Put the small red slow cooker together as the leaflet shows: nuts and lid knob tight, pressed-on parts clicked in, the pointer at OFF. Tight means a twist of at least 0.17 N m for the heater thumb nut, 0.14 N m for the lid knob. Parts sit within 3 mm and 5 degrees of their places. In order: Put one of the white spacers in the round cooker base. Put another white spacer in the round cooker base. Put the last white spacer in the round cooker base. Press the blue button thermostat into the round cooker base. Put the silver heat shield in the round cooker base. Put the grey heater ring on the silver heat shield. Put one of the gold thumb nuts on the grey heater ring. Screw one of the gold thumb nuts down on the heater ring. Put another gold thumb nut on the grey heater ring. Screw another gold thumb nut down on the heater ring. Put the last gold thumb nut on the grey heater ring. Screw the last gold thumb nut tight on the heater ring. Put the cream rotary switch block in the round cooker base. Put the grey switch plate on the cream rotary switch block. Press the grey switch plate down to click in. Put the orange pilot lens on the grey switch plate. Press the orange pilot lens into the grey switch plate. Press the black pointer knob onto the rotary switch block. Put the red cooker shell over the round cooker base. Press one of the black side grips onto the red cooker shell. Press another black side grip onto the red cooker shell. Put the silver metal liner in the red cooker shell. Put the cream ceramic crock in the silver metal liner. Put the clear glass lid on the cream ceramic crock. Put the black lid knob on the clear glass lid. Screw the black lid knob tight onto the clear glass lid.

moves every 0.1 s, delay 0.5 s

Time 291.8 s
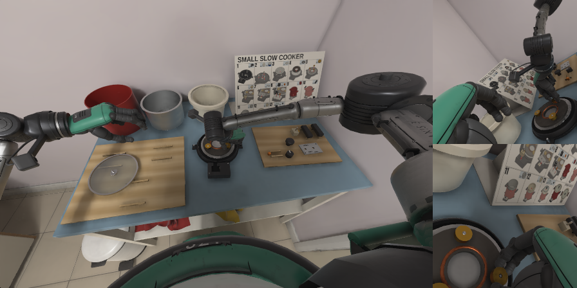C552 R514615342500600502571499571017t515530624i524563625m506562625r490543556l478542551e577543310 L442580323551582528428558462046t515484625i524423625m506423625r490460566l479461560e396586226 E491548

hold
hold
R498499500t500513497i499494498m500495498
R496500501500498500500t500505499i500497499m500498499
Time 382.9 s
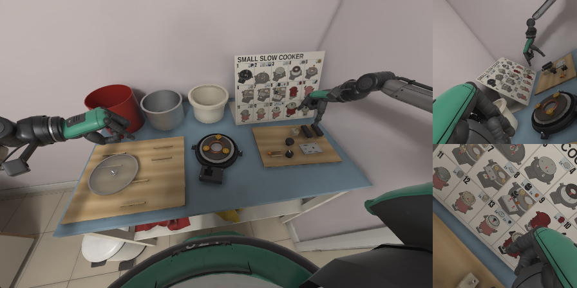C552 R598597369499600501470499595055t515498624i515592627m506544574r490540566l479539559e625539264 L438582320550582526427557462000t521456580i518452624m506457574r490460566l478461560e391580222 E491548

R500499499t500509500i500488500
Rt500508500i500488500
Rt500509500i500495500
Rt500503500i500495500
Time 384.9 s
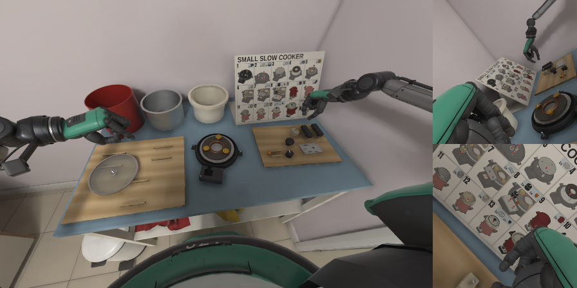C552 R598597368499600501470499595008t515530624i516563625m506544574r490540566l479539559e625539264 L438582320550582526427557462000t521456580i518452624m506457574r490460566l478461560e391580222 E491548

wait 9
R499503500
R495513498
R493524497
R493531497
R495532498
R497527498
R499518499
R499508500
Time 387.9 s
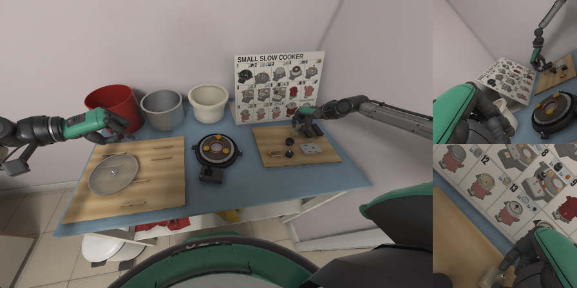C552 R595615367499600501470499595007t515531624i516563625m506544574r490540566l479539559e623544266 L438582320550582526427557462000t521456580i518452624m506457574r490460566l478461560e391580222 E491548

Rt500503500i501496500
Rt500504500i500496500
Rt500501499i500499499
Rt500505498i500495498m500500498r500500498l500500499
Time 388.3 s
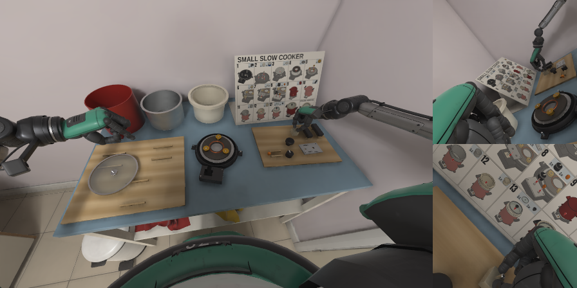C552 R595615367499600501470499595000t515536624i516558625m506544574r490540566l479539559e623544266 L438582320550582526427557462000t521456580i518452624m506457574r490460566l478461560e391580222 E491548

Rt501507497i501493497m500500497r500500497l501500497
Rm500500497r500500497
Rm500500497r500500497l501501497
Rm500500497r500500497
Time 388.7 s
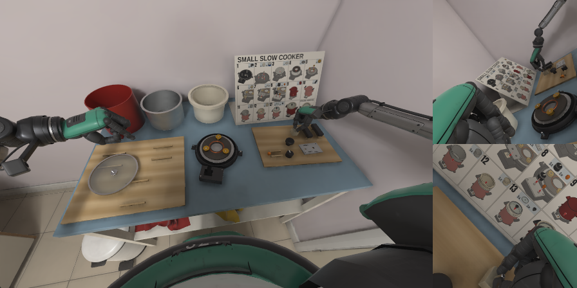C552 R595615367499600501470499595000t515537624i516555626m506544574r490540566l479539559e623544266 L438582320550582526427557462000t521456580i518452624m506457574r490460566l478461560e391580222 E491548

Rm500500497r500500497l500500498
R500496500t501508498i502492497m500500497r500500497l500500498
R501485500t501509497i502490496m500500497l500500498
R496477498500499499500m500500497r500501498l500501498
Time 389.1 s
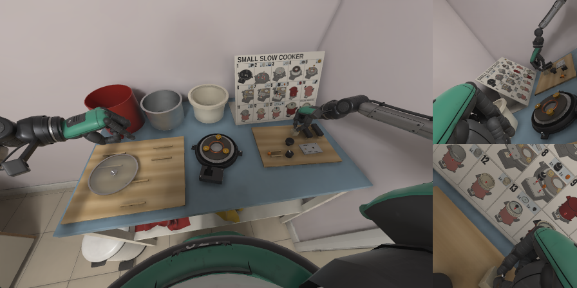C552 R595615367499600501470499595000t515538624i516555625m506544571r490540563l479539556e623544266 L438582320550582526427557462000t521456580i518452624m506457574r490460566l478461560e391580222 E491548

R482477490501494499500t501510497m500500497r500501498l500501498
R469483482502488500500i501491497m500500497
R460491476502484500500
R456497474502483500500m500501498r499501499l500501499
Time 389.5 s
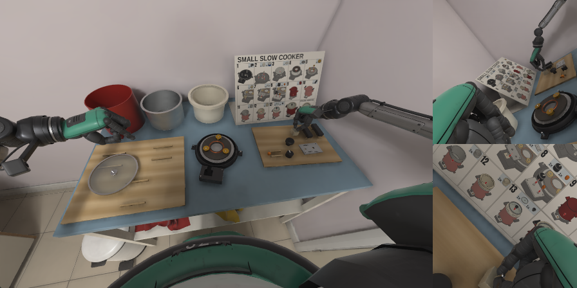C552 R595612367499600501470499595000t515538624i517554625m506544567r490540559l479540553e624543265 L438582320550582526427557462000t521456580i518452624m506457574r490460566l478461560e391580222 E491548

R455500474503483500500
R455501474503482500500
R456501474503482500500t501509497r500502499
R455500474503482500500
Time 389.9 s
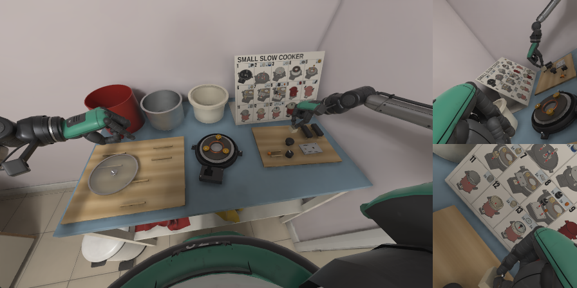C552 R583605361500600504456497590000t515539624i517555625m506544564r490541557l478541552e625539262 L438582320550582526427557462000t521456580i518452624m506457574r490460566l478461560e391580222 E491548

R455500474502483500500
R455500474502483500500
R456501474503482500500
R455501474503482500500
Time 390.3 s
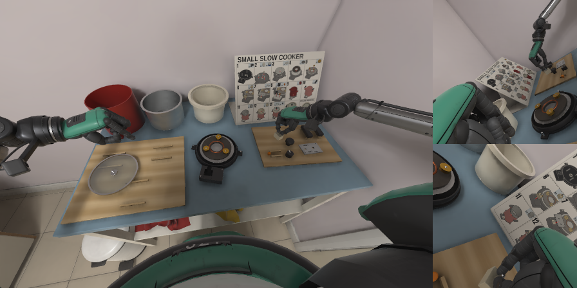C552 R564605350500600508434493575000t515539624i516554625m506545562r490542556l478542551e626538261 L438582320550582526427557462000t521456580i518452624m506457574r490460566l478461560e391580222 E491548

R455500474503483500500
R456499474503483500500
R456500474503483500500e488518517
R455500474503482500500
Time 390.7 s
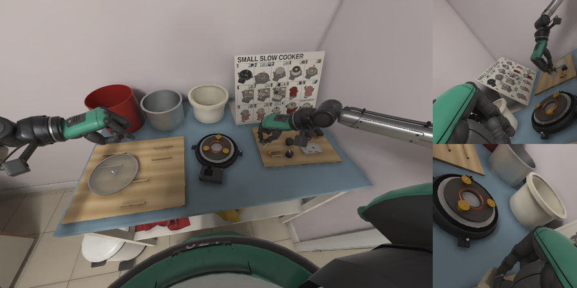C552 R544606339498599512417492555000t515539624i516554625m506545562r490543556l478542551e624542264 L438582320550582526427557462000t521456580i518452624m506457574r490460566l478461560e391580222 E491548

R456500475503482500500
R457500475503483500500
R458500476503484500500
R462499478502485500500
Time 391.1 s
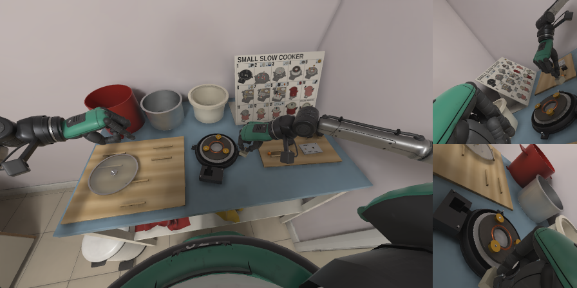C552 R524606328495599516405490531000t515539624i516554625m506545562r490543556l478542551e620550270 L438582320550582526427557462000t521456580i518452624m506457574r490460566l478461560e391580222 E491548

R472500483501489500500
R482500489501493500500
R492500495
R498499499500499501500
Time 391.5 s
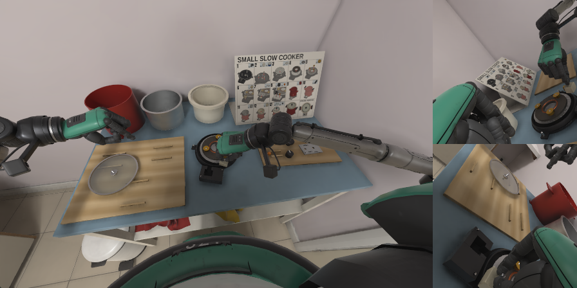C552 R505607317491598519401490505000t515539624i516554625m506545562r490543556l478542551e611561279 L438582320550582526427557462000t521456580i518452624m506457574r490460566l478461560e391580222 E491548

hold
hold
R500501500
R500503499501502503500
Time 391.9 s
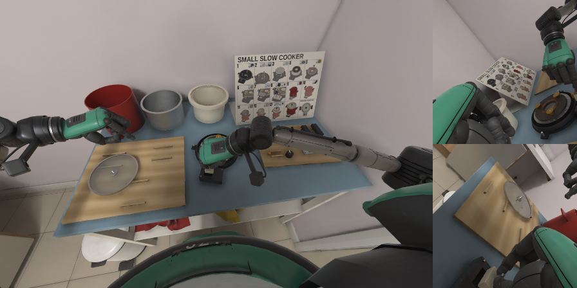C552 R496607312490598519401491493000t515539624i516554625m506545562r490543556l478542551e605565283 L438582320550582526427557462000t521456580i518452624m506457574r490460566l478461560e391580222 E491548

R500505499501503505500
R501505499501503505500
R501505499
R501504499500501501500
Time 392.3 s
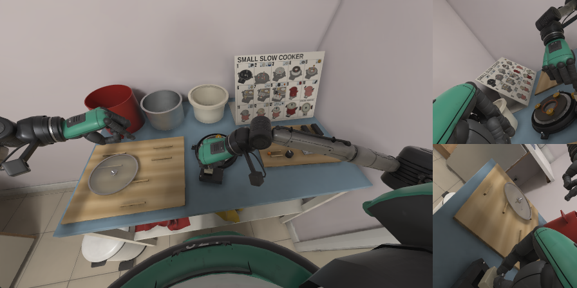C552 R496607312489598519401490493000t515539624i516554625m506545562r490543556l478542551e605565283 L438582320550582526427557462000t521456580i518452624m506457574r490460566l478461560e391580222 E491548

R500503498
R501501498
R502500497
R501500499498500499500
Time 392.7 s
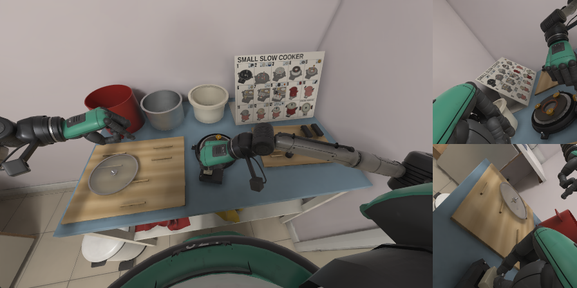C552 R496609312484597521401484496000t515539624i516554625m506545562r490543556l478542551e608566280 L438582320550582526427557462000t521456580i518452624m506457574r490460566l478461560e391580222 E491548

R499501502495500497500
R498501504492500496500
R498501504491500495500
R497501504491500495500
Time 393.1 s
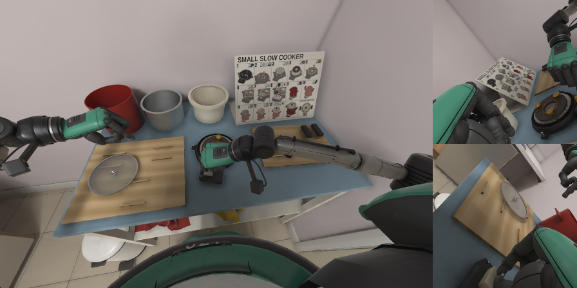C552 R497610311484597520401484497000t515539624i516554625m506545562r490543556l478542551e608566279 L438582320550582526427557462000t521456580i518452624m506457574r490460566l478461560e391580222 E491548

R497501504492500495500
R498502503494500496500
R499504502
R500506501
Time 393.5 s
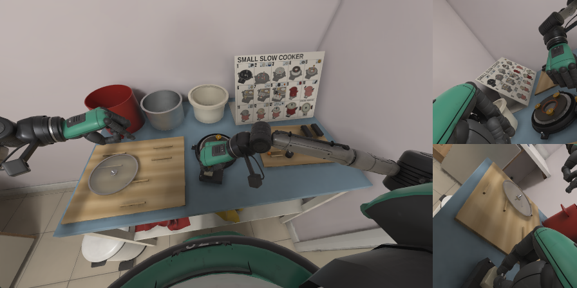C552 R496611312489599510401489498000t515539624i516554625m506545562r490543556l478542551e605567282 L438582320550582526427557462000t521456580i518452624m506457574r490460566l478461560e391580222 E491548

R500506501
R500505500
R500505500
R499505501
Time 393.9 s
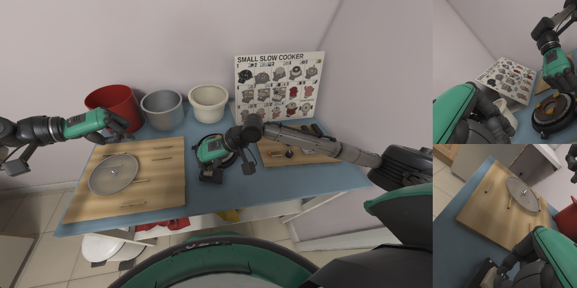C552 R496612313494600502400494499000t515539624i516554625m506545562r490543556l478542551e601568286 L438582320550582526427557462000t521456580i518452624m506457574r490460566l478461560e391580222 E491548

R499505501
R500504500
hold
hold
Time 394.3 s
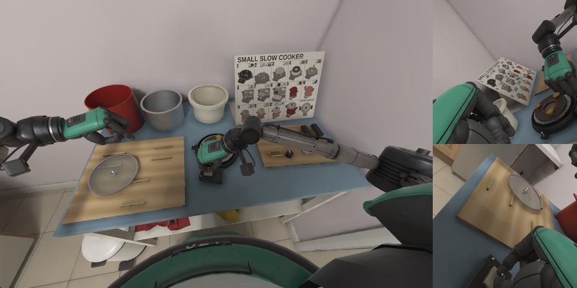C552 R496615313494600502400494499000t515539624i516554625m506545562r490543556l478542551e601569285 L438582320550582526427557462000t521456580i518452624m506457574r490460566l478461560e391580222 E491548

Rt501505498i501495498
R500500500t500501500i500499500
Rt500499500i500501500
Rt500498500i500501500
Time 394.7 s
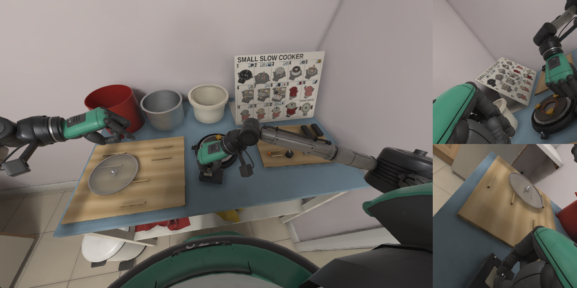C552 R495616313494600502400494499000t515538624i517555625m506545562r490543556l478542551e600569285 L438582320550582526427557462000t521456580i518452624m506457574r490460566l478461560e391580222 E491548

Rt500498500i500502500
Rt500497500i499503500
Rt500494500i499507500m500500502r500499502l500499501
Ri499507500m500499507r500498506l501498505
Rt500496500m500499505r500499504l500499504
Rm500499507r500497504l501498504
R500499500m500500505r500498504l501498503
Rm500500505l501499503
R500495500
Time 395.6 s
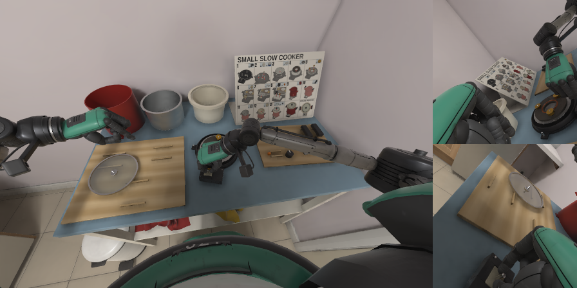C552 R495616313494600502400494499005t515532624i516561625m506545564r490542557l478541551e600569285 L438582320550582526427557462000t521456580i518452624m506457574r490460566l478461560e391580222 E491548

R500487500r500500502l500500501
R500482500r500501502l500500501
R500483500
R500487500l500501501
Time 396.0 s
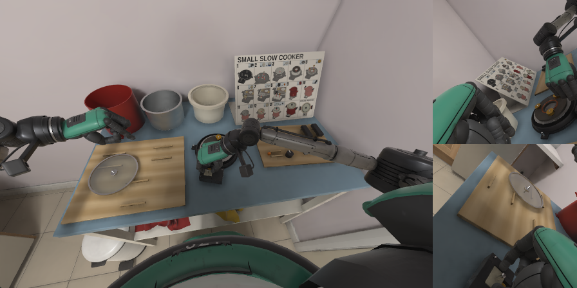C552 R495616313494600502400494499009t515530624i515564625m507544572r490539563l479538557e600569285 L438582320550582526427557462000t521456580i518452624m506457574r490460566l478461560e391580222 E491548

hold
hold
hold
Rt500499501i499502501
